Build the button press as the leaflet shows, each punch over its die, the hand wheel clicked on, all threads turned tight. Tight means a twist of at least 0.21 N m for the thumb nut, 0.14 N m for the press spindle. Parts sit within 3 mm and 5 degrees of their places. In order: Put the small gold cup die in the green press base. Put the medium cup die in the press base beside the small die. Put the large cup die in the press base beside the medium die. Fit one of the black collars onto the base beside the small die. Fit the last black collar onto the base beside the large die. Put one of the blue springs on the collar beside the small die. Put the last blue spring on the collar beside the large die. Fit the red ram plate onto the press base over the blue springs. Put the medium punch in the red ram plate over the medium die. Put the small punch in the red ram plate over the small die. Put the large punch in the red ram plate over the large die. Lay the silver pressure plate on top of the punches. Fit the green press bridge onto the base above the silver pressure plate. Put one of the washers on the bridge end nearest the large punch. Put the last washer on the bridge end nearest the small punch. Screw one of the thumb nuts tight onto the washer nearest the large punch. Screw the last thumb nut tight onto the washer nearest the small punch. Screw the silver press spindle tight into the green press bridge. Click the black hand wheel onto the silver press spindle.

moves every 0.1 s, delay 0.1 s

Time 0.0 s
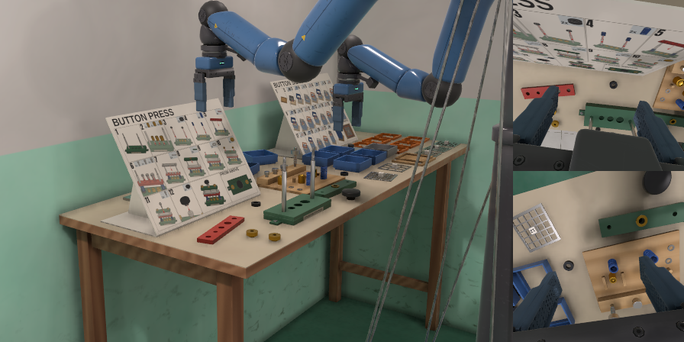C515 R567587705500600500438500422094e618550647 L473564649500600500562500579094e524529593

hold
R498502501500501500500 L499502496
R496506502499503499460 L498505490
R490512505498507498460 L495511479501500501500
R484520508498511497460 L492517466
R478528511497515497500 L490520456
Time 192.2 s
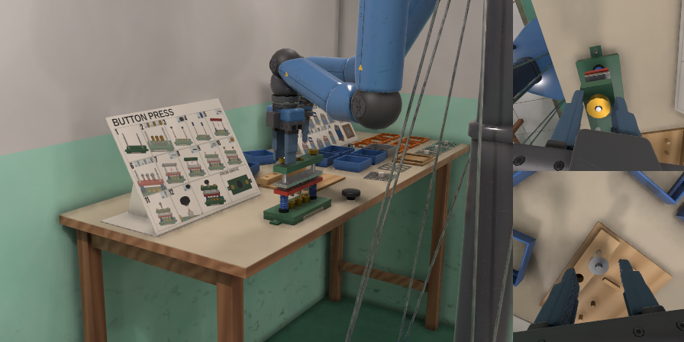C515 R530603733500600500598500520050e585535676 L517592618500600500435500576036e559547552

L500500500500442500500
L500499500500442500500
L500499500500446500481
L500500500500466500500
L500500500500488500500
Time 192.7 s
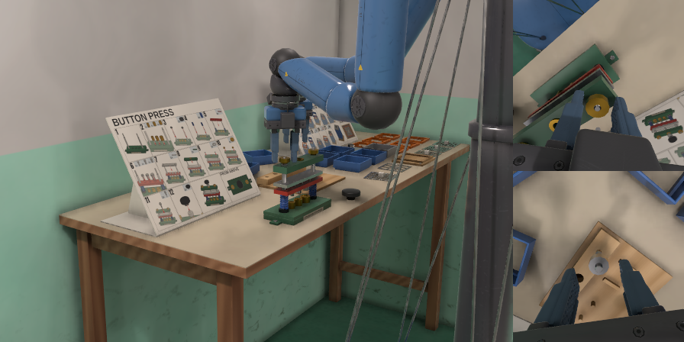C515 R530603733500600500598500520050e585535676 L517592618500600500403500477036e559547552

hold
hold
L500500499500500500500
hold
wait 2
L500500499500525500500
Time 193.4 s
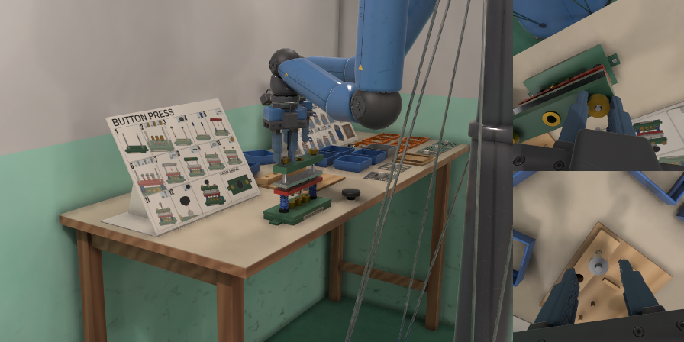C515 R530603733500600500598500520050e585535676 L517592619500600500406500466027e559547552

L500500499500550500500
L500500499500557500500
L500500499500558500500
L500500499500558500500
L500500499500558500500
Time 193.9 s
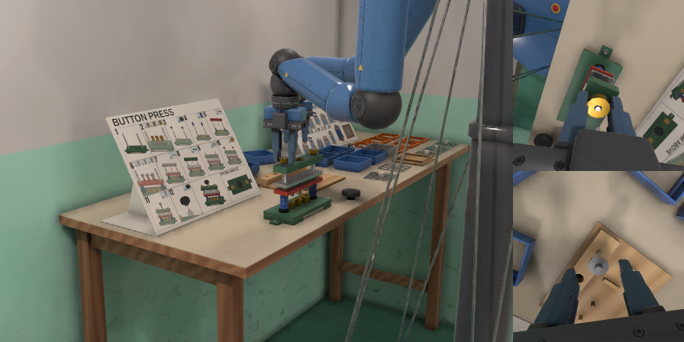C515 R530603733500600500598500520050e585535676 L517592619500600500411500546027e559547552

L500500499500558500500
L500500499500558500500
L500500499500558500500
L500500499500558500500
L500500499500558500500
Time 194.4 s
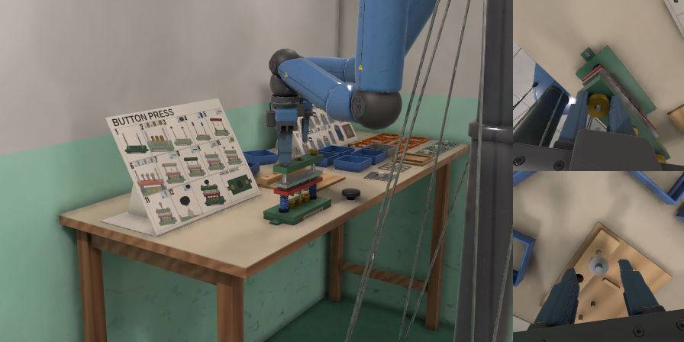C515 R530603733500600500598500520050e585535676 L517592619500600500492500600027e559547552

L500500499500558500500
L500500499500558500500
L500500499500558500500
L500500499500558500500
L500500499500558500500
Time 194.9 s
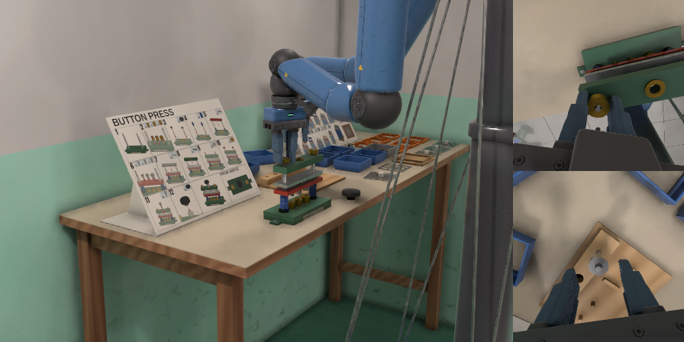C515 R530603733500600500598500520050e585535676 L517592619500600500591500541027e559547552

L500500499500558500500
L500500499500558500500
L500500499500558500500
L500500499500558500500
L499500499500558500500
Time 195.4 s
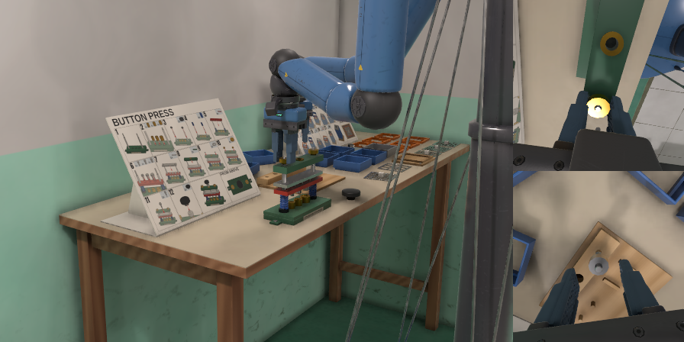C515 R530603733500600500598500520050e585535676 L517592619500600500577500436027e559547552

L499500499500557500500
L499500499500558500500
L499500499500558500500
L499500499500558501500
L499500499500554501510
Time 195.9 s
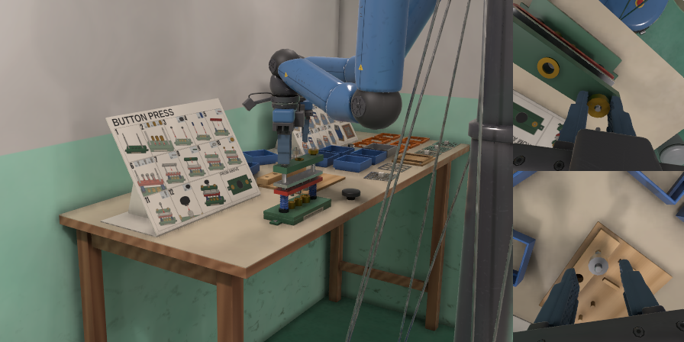C515 R530603733500600500598500520050e585535676 L517592619500600500476500403027e559547552

L499500499500534500509
L500500499500512500500
hold
hold
L500499500500500500500
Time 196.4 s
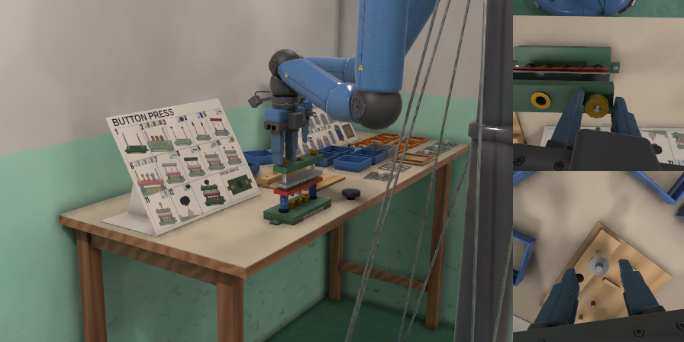C515 R530603733500600500598500520050e585535676 L517592618500600500430500429036e559547552

hold
hold
L500500500
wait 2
L500500500500475500500
L500500500500450500500
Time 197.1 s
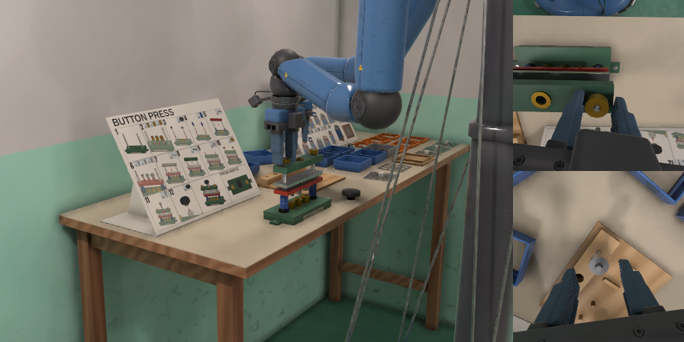C515 R530603733500600500598500520050e585535676 L517592618500600500434500425036e559547552

L500500500500443500500
L500499500500443500500
L500499500500442500500
L500500500500442500500
L500500500500442500500
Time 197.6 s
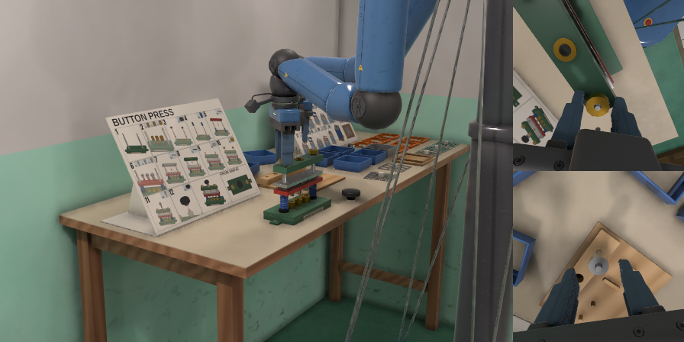C515 R530603733500600500598500520050e585535676 L517592618500600500526500404036e559547552

L501500500500442500500
L501500500500442500500
L500500500500442500500
L500500500500442500500
L500499500500442500500
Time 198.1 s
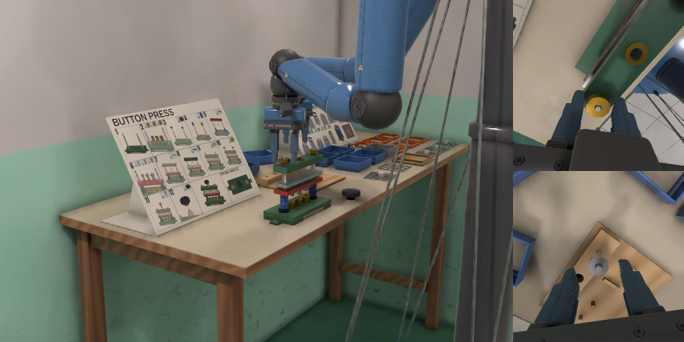C515 R530603733500600500598500520050e585535676 L517592618500600500600500493036e559547552

L500499500500442500500
L500500500500442500500
L500500499500442500500
L500500499501442500500
L500500500501442500500
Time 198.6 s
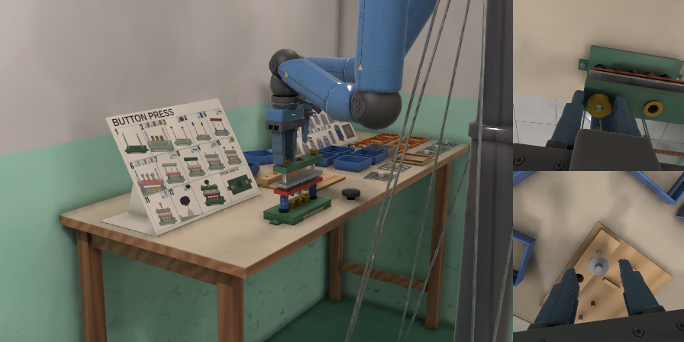C515 R530603733500600500598500520050e585535676 L517592618500600500550500587036e559547552

L500500500500442500500
L500499500500442500500
L500499500500442500500
L500500500500442500500
L501500500501442500500
